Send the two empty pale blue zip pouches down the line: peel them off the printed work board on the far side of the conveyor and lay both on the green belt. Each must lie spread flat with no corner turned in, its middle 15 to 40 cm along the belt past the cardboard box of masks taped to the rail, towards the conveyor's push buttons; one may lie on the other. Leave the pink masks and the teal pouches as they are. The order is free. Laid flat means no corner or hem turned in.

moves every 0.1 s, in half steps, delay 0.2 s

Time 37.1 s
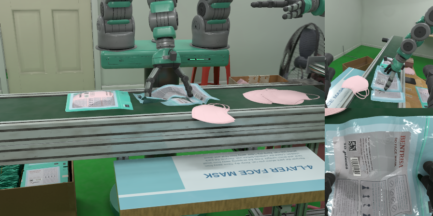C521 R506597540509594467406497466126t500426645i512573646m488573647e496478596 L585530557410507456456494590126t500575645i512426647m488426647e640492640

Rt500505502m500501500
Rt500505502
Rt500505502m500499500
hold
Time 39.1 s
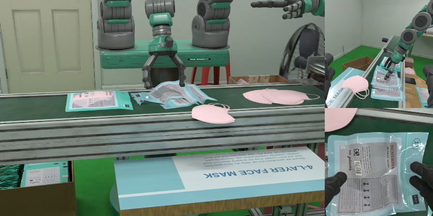C521 R502586536508594467406496466093t500444646i512553647m488554647e494472599 L585530557410507456456494590126t500575645i512426647m488426647e640492640

R493500492t500504499i500498500m500498500
R493500492t500497499i500507500m500506500
R494500490
R492500490
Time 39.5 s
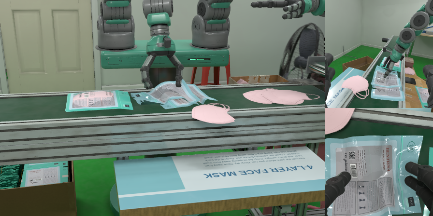C521 R501586535508594467406496466082t500448646i512547647m488548647e493472598 L585530557410507456456494590126t500575645i512426647m488426647e640492640

R492500490499500503500
R494498492
R498500494
R499500498
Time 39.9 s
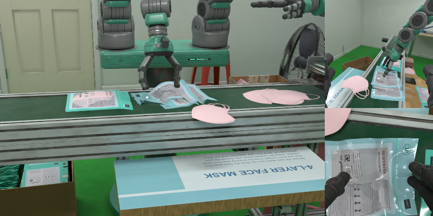C521 R499586533508594467406496466086t500448646i512551647m488551647e492472596 L585530557410507456456494590126t500575645i512426647m488426647e640492640

hold
hold
R500512500
R497526499
R497536499
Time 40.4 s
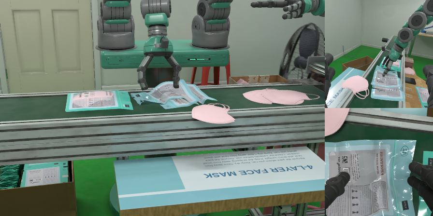C521 R499586532507594467406495466087t500448646i512551647m488551647e492473596 L585530557410507456456494590126t500575645i512426647m488426647e640492640

R500536500
R501534502
R501528502
R498518501
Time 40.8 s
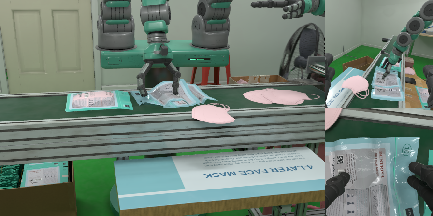C521 R499592532507594467406495466087t500448646i512551647m488551647e492476593 L585530557410507456456494590126t500575645i512426647m488426647e640492640

R498512501
hold
hold
Rt500499500
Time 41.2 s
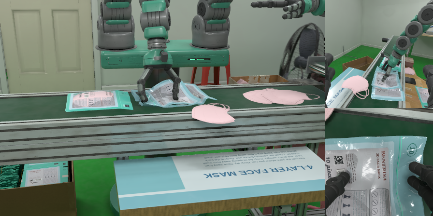C521 R499596532507594467406495466087t500448646i512551647m488551647e491478590 L585530557410507456456494590126t500575645i512426647m488426647e640492640

Rt500499499
R500500500m500501499
R501484502t500500499
R500462506
R502442516
R503434529t500500501
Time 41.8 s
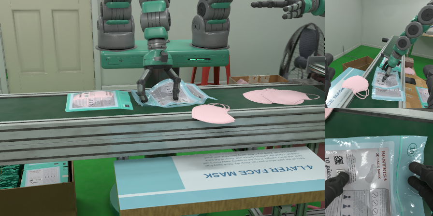C521 R499596532507594467406495466088t500447645i512551647m488552646e492478591 L585530557410507456456494590126t500575645i512426647m488426647e640492640

R507448549
R508472566
R508488566m500499501
R508494555
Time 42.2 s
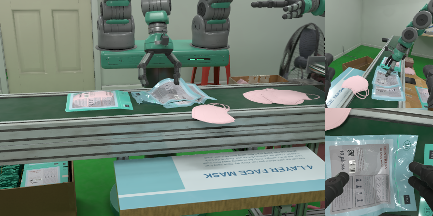C521 R499584538507594466406495467088t500447645i512551647m488552646e492470602 L585530557410507456456494590126t500575645i512426647m488426647e640492640

R504502535
R503500514
hold
hold
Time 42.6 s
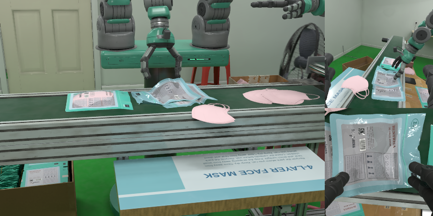C521 R500583550507594466406495466088t500447646i512551647m488551647e493467611 L585530557410507456456494590126t500575645i512426647m488426647e640492640

R503498497500490500500
R504498494501480502500m500501500
R508498493503470501500
R509498490503464503500t500499500i500501500
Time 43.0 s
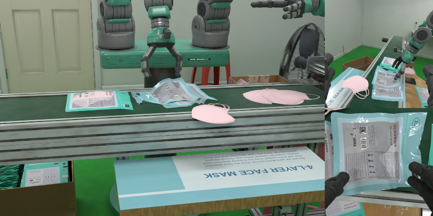C521 R501583550508594467407495464087t500447646i512551647m488551647e493466611 L585530557410507456456494590126t500575645i512426647m488426647e640492640

R509498490503460503500
R507498491502460504500i500502500m500501500
R510498492502460504500
R509498490502460504500t500499500m500502500
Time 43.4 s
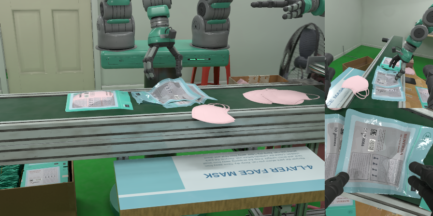C521 R503582548513595471418494443088t500447646i512552647m488552647e487465605 L585530557410507456456494590126t500575645i512426647m488426647e640492640

R511498489503460503500
R511498489503460501500t500499500
R511496489503460501500
R509496490501460502500t500499500i500501500m500501500
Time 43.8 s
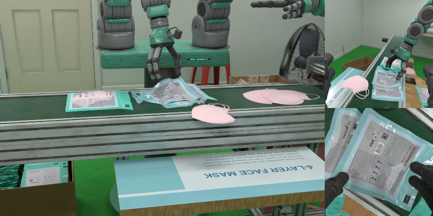C521 R505582546518596477438493422090t500446646i512553647m488553647e481465599 L585530557410507456456494590126t500575645i512426647m488426647e640492640

R509498490502460504500
R511498491502460504500t500499500i500502500
R511498489503460503500t500499500
R511498489503460503500t500499500m500502500
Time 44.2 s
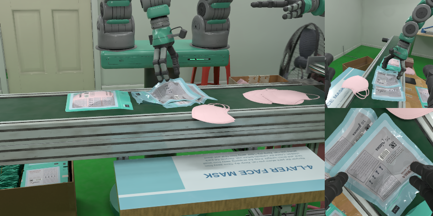C521 R507581544522596484463493408092t500445646i512554647m488554647e477465593 L585530557410507456456494590126t500575645i512426647m488426647e640492640

R509498490503460503500
R511496489501462502500t500499500
R511498489502462504500
R510500494502460504500t500498500i500501500
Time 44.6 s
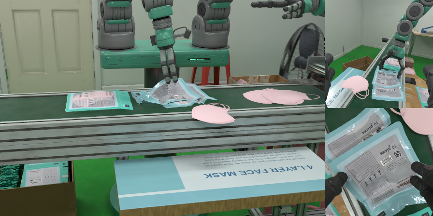C521 R509581542523597493491495401094t500444646i512555647m488555647e475467587 L585530557410507456456494590126t500575645i512426647m488426647e640492640

R510500492502460504500
R506504493503462503500
R508524493503472501500
R508542493500486500500t500498500i500502500m500502500
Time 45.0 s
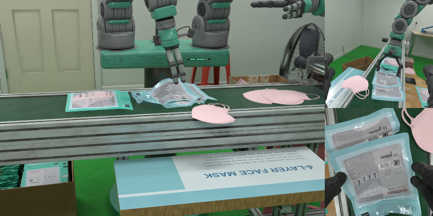C521 R511580541522598500519496402096t500443646i512555647m488556647e476469582 L585530557410507456456494590126t500575645i512426647m488426647e640492640

R505546496500494500500
R502540499t500498500i500503500m500503500
R502534499t500498499i500503499m500503499
R500532500t500498499i500503499m500503499
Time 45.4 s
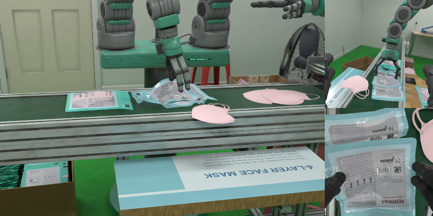C521 R512587539521598504532497405099t500441646i512557647m488557647e477474577 L585530557410507456456494590126t500575645i512426647m488426647e640492640

R501528502t500497500i500504500m500504500
R499522503t500498500i500502500m500502500
R501518502t500496500i500503500m500503500
R500514500
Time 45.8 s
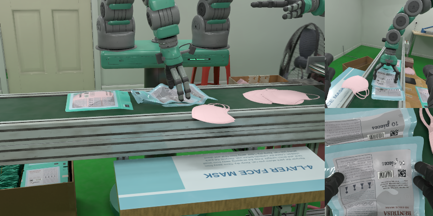C521 R512594539521598504532497405105t500439645i512560646m488560647e478479574 L585530557410507456456494590126t500575645i512426647m488426647e640492640

R500508500m500502500
Rm500502500
hold
Rt500499500
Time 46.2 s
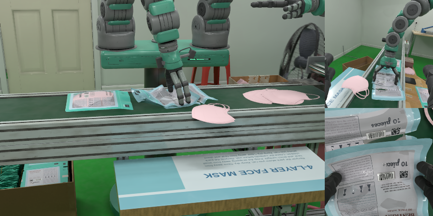C521 R513596539521598504532497405110t500436645i512563647m488563647e478481573 L585530557410507456456494590126t500575645i512426647m488426647e640492640

hold
R501496502
R501488502
R500474500t500498500i500502500m500501500
R497458499t500499500
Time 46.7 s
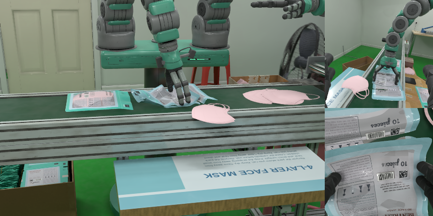C521 R513596540521598504532497405112t500435645i512563647m488564647e478480573 L585530557410507456456494590126t500575645i512426647m488426647e640492640

R496448500t500498500i500504500m500503500
R493444499
R495456498
R497478497
